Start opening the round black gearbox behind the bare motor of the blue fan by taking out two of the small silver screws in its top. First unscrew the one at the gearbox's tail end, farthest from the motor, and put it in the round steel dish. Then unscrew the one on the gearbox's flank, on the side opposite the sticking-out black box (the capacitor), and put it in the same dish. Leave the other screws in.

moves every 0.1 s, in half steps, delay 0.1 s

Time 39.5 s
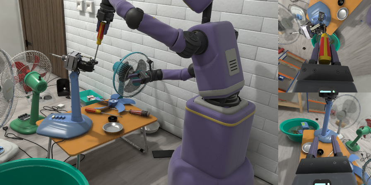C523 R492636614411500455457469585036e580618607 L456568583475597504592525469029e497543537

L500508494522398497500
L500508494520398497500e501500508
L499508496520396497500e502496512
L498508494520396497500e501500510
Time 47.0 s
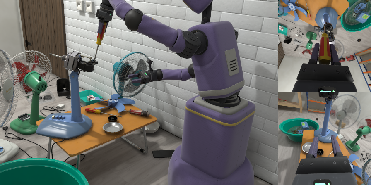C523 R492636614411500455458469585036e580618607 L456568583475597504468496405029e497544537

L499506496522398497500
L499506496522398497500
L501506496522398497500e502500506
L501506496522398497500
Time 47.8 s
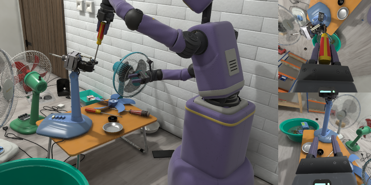C523 R492636614411500455457469585036e580618607 L457568583474597505591526467029e497544537

L498506494522398497500e501496510
L498506494522398497500
L501508496522398497500
L501508496522398497500
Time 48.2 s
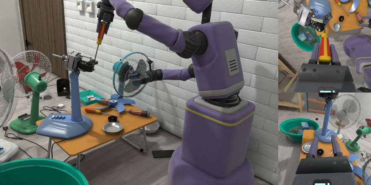C523 R492636614411500455457469585036e580619607 L457568583474597505588521542029e497543537

L498506494522398497500e501498510
L498506494522398497500
L500508494522396497500
L501508496524398496500
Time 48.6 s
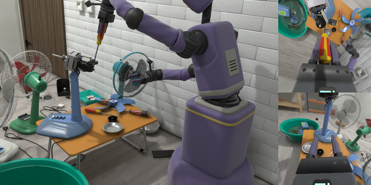C523 R492636614411500455457469585036e580619607 L456568583474596504535505594029e497543537

L499508496524398496500
L499508496524398496500e501498508
L499508496522398497500e503496508
L499508496522398497500e501498510
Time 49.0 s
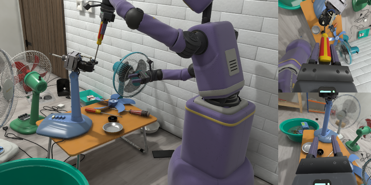C523 R492636614411500455458469585036e580618607 L457568583474597504461486591029e497543537

L499508496522398497500
L498508494525398498500
L498508494525398498500
L498508494522398497500
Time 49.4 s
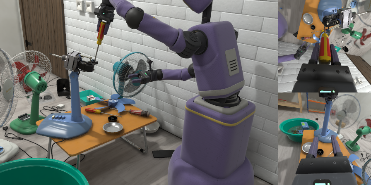C523 R492636614411500455458469585036e580618607 L457568583475597505410475536029e497543537

L499508496520404497500
L499508496511438501500
hold
hold
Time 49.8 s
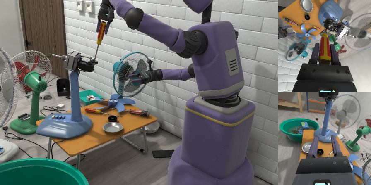C523 R492636614411500455458469585036e580618607 L457568583474597504405475482029e497543537

L498508494498496501500
hold
L499506496
L501498497
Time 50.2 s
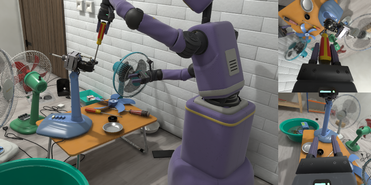C523 R492636614411500455458469585036e580618607 L457568583474597504405476481029e497543537

L505488496
L511472501e509480520
L517460507496506501500
L515472506488542502500
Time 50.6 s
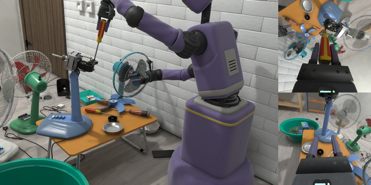C523 R491636613411500455457469585036e580619607 L457564583474597502405475481029e498541538

L507490502480582503500
L502498499475596502500
L504500499473598503500
L504500501473600503500e501500510
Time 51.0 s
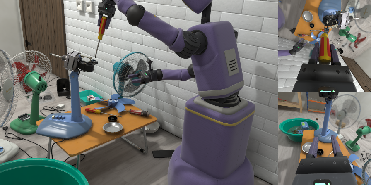C523 R492636614411500455457469585036e581619607 L458561584474597503413476542029e499540540

L504498499473600503500
L504498499473600503500
L504498499473600503500
L504498499473598503500
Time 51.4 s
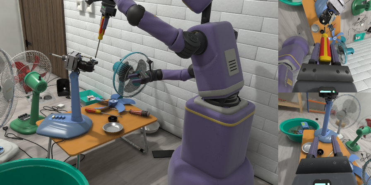C523 R492636614411500455457469585036e581619607 L458562584475597503469489595029e499540540

L504500501472598503500e503498509
L504500501472600503500
L504498499473600503500
L504498499473600503500
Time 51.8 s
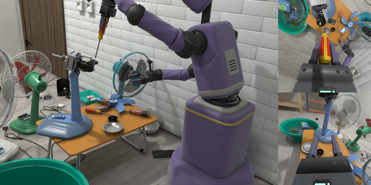C523 R492636614411500455457469585036e581619607 L458562584474597502544510589029e499540540

L504498499473600503500
L504498499473600503500
L504500499473600503500e502500506
L504500499473600503500
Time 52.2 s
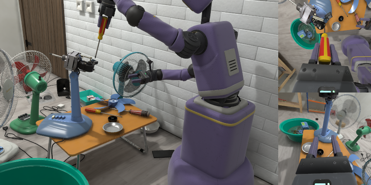C523 R492636614411500455457469585036e580619607 L458562584475597502592524530029e498541540

L504496499474600504500
L504498501474600504500
L504498499473600503500
L504498499473600503500e499500511
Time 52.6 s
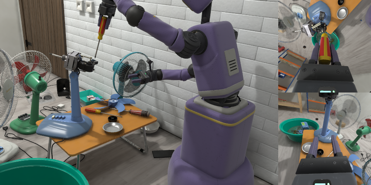C523 R492636614411500455457469585036e580619607 L458562584474597502584524452029e498541540

L504500501473600503500
L506498500473600503500
L504498499474600504500
L504498499474600504500e502498506
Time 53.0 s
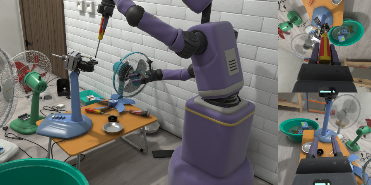C523 R492636614411500455457469585036e580619607 L458562584475597502525509404029e498541540

L504498499473598503500
L504498499473598503500
L504498499475594502500
L504498499485558501500
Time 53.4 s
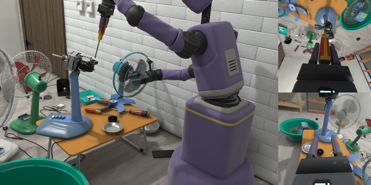C523 R492636614411500455457469585036e581619607 L458562584474597502451489413029e498541540

L504498499496518501500
hold
L504498499500500500500
hold
hold
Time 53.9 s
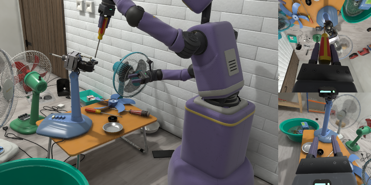C523 R492636614411500455457469585036e581619607 L458561584475597503437486423029e498541540

L502516499499500503500
L498530501
L498524501
L500512500
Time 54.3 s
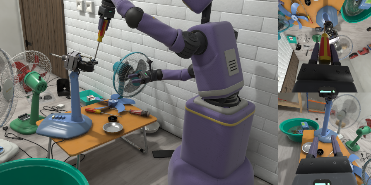C523 R492636614411500455457469585036e581619607 L457565584474596502438484423029e497543539

L502510499
L501512497502498499500
L500508494504486501500
L499508490508466499500e499500498
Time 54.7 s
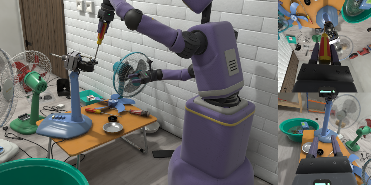C523 R492636614411500455458469585036e581619607 L457568584473596502438485423029e497544538

L499506490516434497500e501498502
L497506492522408497500e500502506
L499508496524396496500e501502508
L499508496525392498500
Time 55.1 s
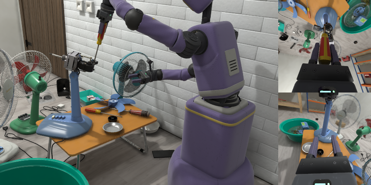C523 R492636614411500455458469585036e580618607 L457568583474596504477498403029e497544537

L499508496525392498500
L498506494526390496500
L498506494526390496500
L498508494525392498500
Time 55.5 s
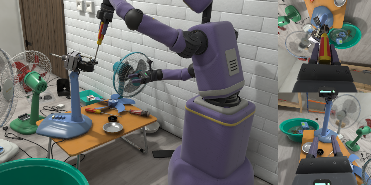C523 R492636614411500455457469585036e580618607 L457568583474596504554518418029e497544537

L501508496525392498500e500500506
L498508494524392496500e503496508
L498506494524392496500
L498508494524390496500
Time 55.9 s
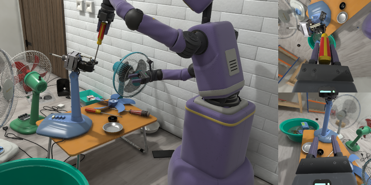C523 R492636614411500455458469585036e580618607 L457568583474596505595527486029e497544537

L498508494524390496500
L499508496522396497500
L500508500516422499500e499498515
L501508504510444499500e501496516
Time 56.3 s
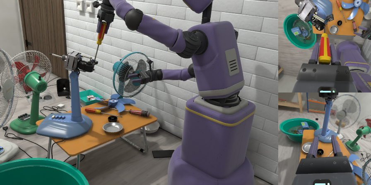C523 R492636614411500455458469585036e580618607 L457568583474596504576518563029e497544537

L499506504515434499500e501500515
L501506502523416499500
L499506498525408498500
L499506498527404497500
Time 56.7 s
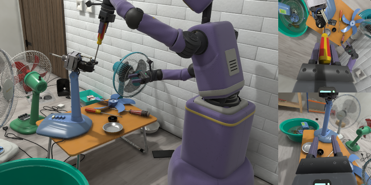C523 R492636614411500455457469585036e580618607 L457568584474596502533507594029e497543538

L499506498527404497500e499500504
L499508498525412498500
L500508500515446499500
L500506500504480501500
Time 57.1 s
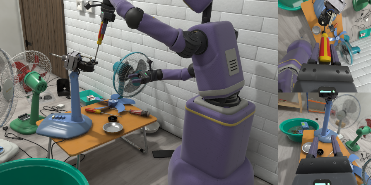C523 R492636614411500455458469585036e580618607 L457568584474597503464488593029e497543538

hold
hold
L499506496504484501500
L500506494510466499500
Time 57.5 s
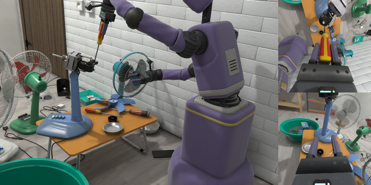C523 R492636614411500455458469585036e580618607 L457568584474596502456486589029e497543539

L501506496516438499500
L499506498521414499500
L499506498525404498500e500502506
L501506497527402497500
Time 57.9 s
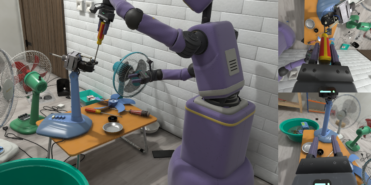C523 R492636614411500455458469585036e580618607 L457568584474596503423477559029e497543538

L501506497525402498500
L499506498523408499500e500500506
L501506497515442499500
hold
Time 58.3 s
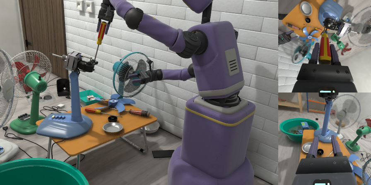C523 R492636614411500455457469585036e580618607 L457568584474596503404474488029e497543538

L499506498500496500500
hold
hold
L503498497
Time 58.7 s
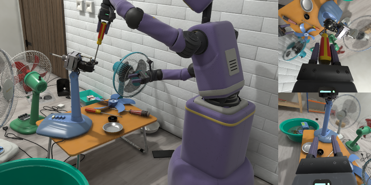C523 R492636614411500455458469585036e580618607 L457568584474596503406475479029e497543538

L506488498
L510478499
L513472502498506501500
L509480503490534501500
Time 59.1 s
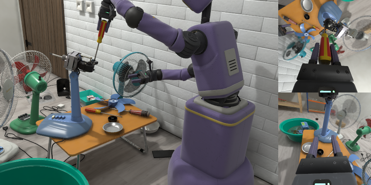C523 R492636614411500455457469585036e580618607 L457565583474596502405475479029e498542538

L506492500482564502500
L504500499480578503500
L504500499480580503500
L504498499477578501500e503500509
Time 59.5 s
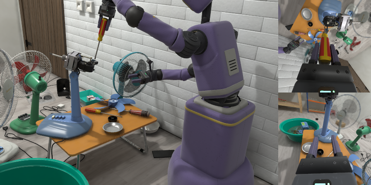C523 R492636614411500455457469585036e580618607 L458563584473596503408474529029e498541539

L504496499479574501500
L506488500486554503500
L511480501495532504500
L517478501497528503500
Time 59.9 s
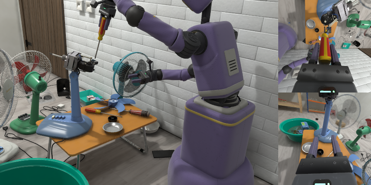C523 R492636614411500455457469585036e581619607 L458562584473596503433479571029e498541539

L526480502495532504500
L535488505495534504500
L543494509497534503500
L547498509497534503500e501498489
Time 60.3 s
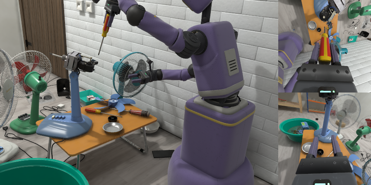C523 R492636614411500455457469585036e580619607 L464558585471596507453480586029e499540537

L547498509497534503500e501496491
L547498509494534502500
L547500509494534502500
L546502512497534503500
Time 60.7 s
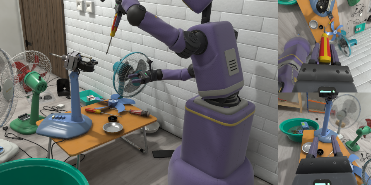C523 R492636614411500455457469585036e580618607 L474558587471595511478482596029e499539533

L542508511497534503500
L534522514497536503500
L524538515496536501500
L516552518494534502500
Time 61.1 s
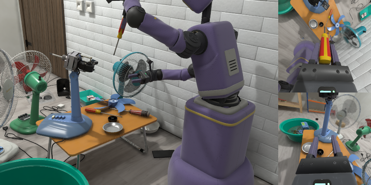C523 R492636614411500455457469585036e580618607 L482562590472595516506485599029e498541532

L510562518495534504500
L508566518497534503500e489526499
R504496499501500502510 L508566518497534503500e491524499
L508566518497536503500
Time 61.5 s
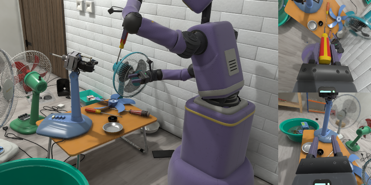C523 R492636614411500455458469585036e580618607 L483577594475595520532489594029e496546531

L508566518497536503500
L508566516497534503500
L508568516495534504500
L508568518496534506500
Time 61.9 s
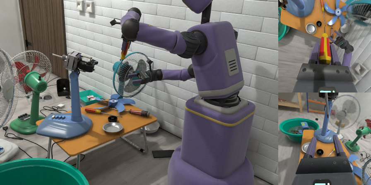C523 R492636614411500455458469585046e580619607 L485592598478595524556492582029e494553531

L506566519497534505500
L506566517497534503500
L508566516497534503500e496522518
L508566518495534504500
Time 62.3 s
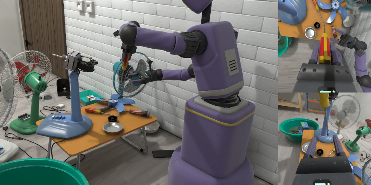C523 R492636614411500455458469585046e580619607 L486608603482595526576497564029e492559534

L510562518495532504500
L523550520497524503500
L535534522499516503500
L543520521501508502500
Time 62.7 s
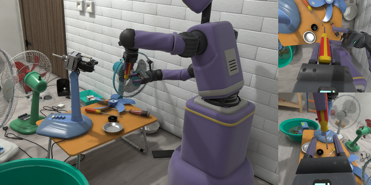C523 R492636614411500455458469585046e580618607 L489621607486595527588500547029e492564539

L545512521
L540506518
L530502513
L517500507
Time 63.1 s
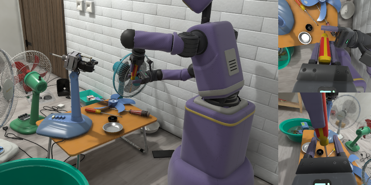C523 R492636614411500455458469585046e580618607 L498624612486595528589501545029e492565545

hold
hold
R504496499500500500460
R504496499500500500460
R504498499500500500460
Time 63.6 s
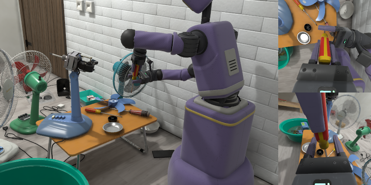C523 R492636614411500455458469585046e580618607 L499624612486595528589500545029e492565546

R502498499500500500460
hold
hold
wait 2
L503498497500500500513
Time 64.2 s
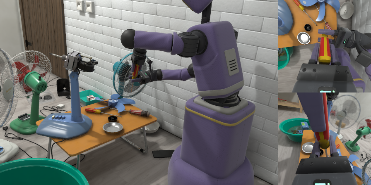C523 R492636614411500455457468585023e580618607 L499624613486595528589500545029e492565546

hold
hold
hold
L505488496e501490504
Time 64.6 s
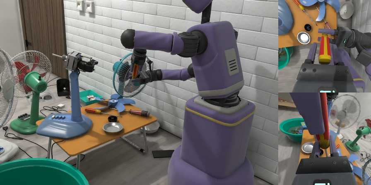C523 R492636614411500455458469585023e580618607 L499624612486595528589500545042e492565546

L508466491
L509446484
L510438480
R504496499 L511454477503500495500
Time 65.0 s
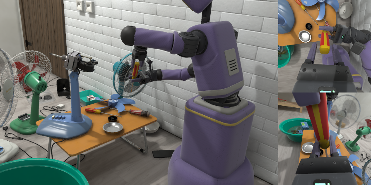C523 R492636614411500455458469585023e580618607 L500616610486595528589500545042e492561544

L511484471509500489500
R504496499492502496500 L509514465516500484500
R504496499480500490500 L508536460519498481500
R504496499465500482500 L508546460520498478478
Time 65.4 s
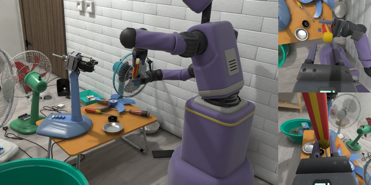C523 R492636614410500456457474587023e580618607 L502614603494593537589488544042e492562533

R504496499449500475500 L507548464520498478500
R504496499440500472500 L506550481516498484500
R503496501437500470500 L508554504508500491500
R503496501439500470500 L508552518
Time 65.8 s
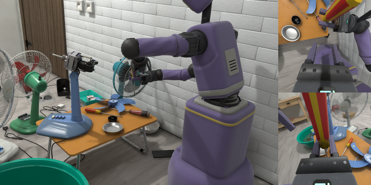C523 R492636614410500456456518588023e580618607 L503626597506587548585470543042e494569520

R504496499439500470500 L508546523502500499500e492514539
R503496497439500470500 L506536519
R504496499437500470500 L503526516
R504496499437500470500 L503516509
